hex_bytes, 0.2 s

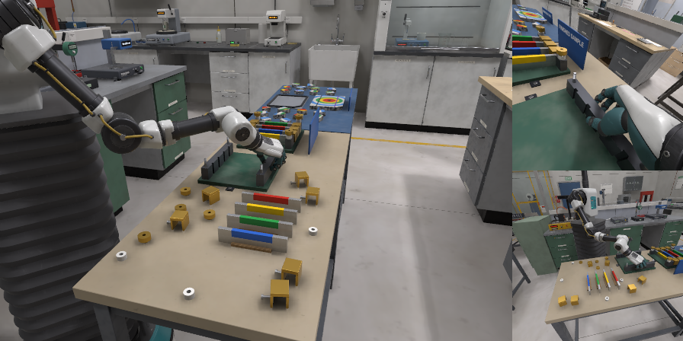R 35 491 1086, -2 93 37, 95 -10 29, 20, tips 24 38 125, 27 79 126, 5 66 122, -12 53 115, -25 41 101. Base. Camera 1381, -1 43 90, 100 1 0

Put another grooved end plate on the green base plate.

7FC805804800800800F4B800800800800800800800800800800800800800800800800800800
